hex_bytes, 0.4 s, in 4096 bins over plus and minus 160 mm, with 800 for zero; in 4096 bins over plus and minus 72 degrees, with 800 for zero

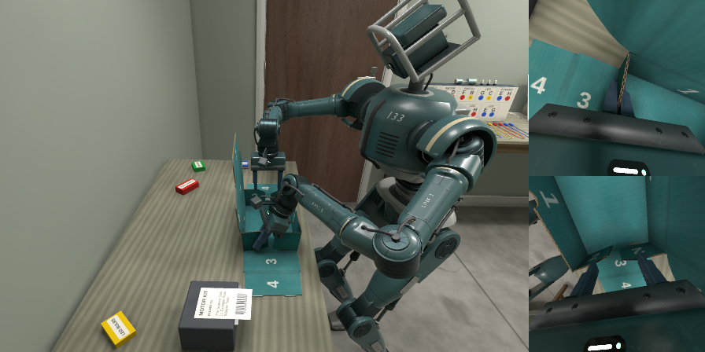R 24 549 905, 1 100 0, -100 1 -3, 69. L -6 608 682, -47 88 -11, -20 1 98, 2. Base. Camera 635, 1 49 87, 100 -2 0

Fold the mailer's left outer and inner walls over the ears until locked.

80682A89380380480082A8007FE7EF7FD7FA808CA8800800800
